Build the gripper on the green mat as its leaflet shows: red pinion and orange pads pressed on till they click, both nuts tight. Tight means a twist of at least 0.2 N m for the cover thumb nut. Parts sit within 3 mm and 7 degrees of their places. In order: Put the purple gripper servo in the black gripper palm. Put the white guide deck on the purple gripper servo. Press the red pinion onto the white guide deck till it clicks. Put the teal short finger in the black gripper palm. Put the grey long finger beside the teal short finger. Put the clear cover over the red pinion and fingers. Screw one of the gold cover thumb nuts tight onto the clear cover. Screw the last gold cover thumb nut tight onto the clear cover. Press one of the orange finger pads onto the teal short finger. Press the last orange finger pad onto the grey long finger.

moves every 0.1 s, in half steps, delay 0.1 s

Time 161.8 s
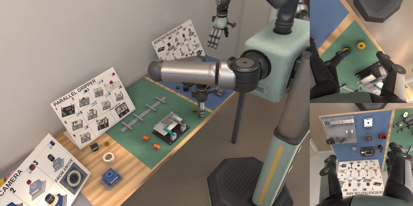C543 R584693583501600500431500428126t500425645i523574647m500574647r477574647e655601596 L549762513500600500503500400063t500547645i523397629m500467646r477398629e496662472

Lt500491500m500505500
Lt500490500m500503500
Lt500489500
Lt500496500m500501500
Lt500492498i500502502m500514496r500501501
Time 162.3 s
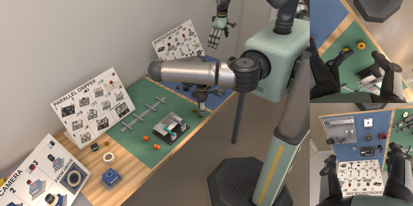C543 R584694583501600499431500428126t500425645i523574647m500574647r477574647e655601596 L548762513500600500503500400042t500533645i523397629m500473646r477398629e496662472

Lt500498500i500499500m500501500r500500499
Lt500496500m500498501
Lt500492499i500501501m500506499r500501500
L502502499t500497500i500501500m500497501r500498498
L502516499i500499499r500498498
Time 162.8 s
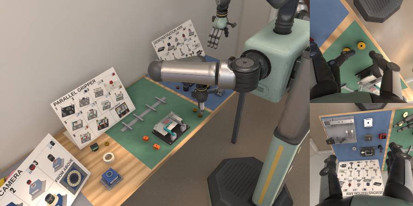C543 R584693583501600500431500428126t500425645i523574647m500574647r477574647e655601596 L548763513500600500503500400029t500526644i523399630m500480645r477402633e496662472

L503532498r500498498
L503542498i500496497
L502542496r500495495e505524501
L502530499i500499499e503514501
L502516499
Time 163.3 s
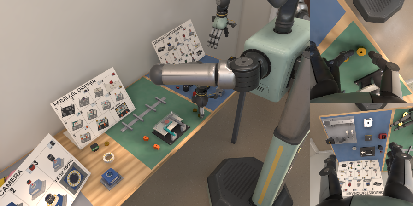C543 R584693583501600500431500428126t500425645i523574647m500574647r477574647e654601597 L549772513500600500503500400035t500527645i523397629m500474647r477403634e498668473

hold
L502500499
Lt500499500m500502500
Lt500495500m500506500
Lt500492500m500509500
Lt500491500m500505500
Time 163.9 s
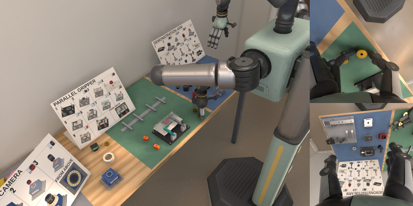C543 R584694583501600499431500428126t500425645i523574647m500574647r477574647e654601597 L549774513500600500503500400030t500525645i523397629m500478647r477402634e498669473

Lt500496500m500506500
Lt500496499m500510497
Lt500484493i500504503m500529486r500498498
Lt500473486i500506505m500541474r500501501
Li500506505m500539476r500504503
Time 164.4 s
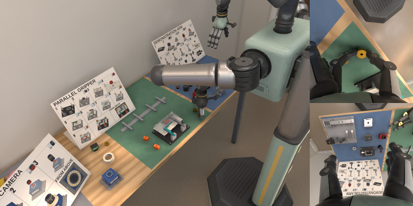C543 R584694583501600499431500428126t500425645i523574647m500574647r477574647e655601597 L549774513500600500503500400019t500520645i523400631m500483646r477403634e498669473

Li500506505r500505503
Li500506505m500539477r500505503
Lt500474487i500507505m500540476r500507504
Li500507505m500541475r500507504
L501496497r500507504
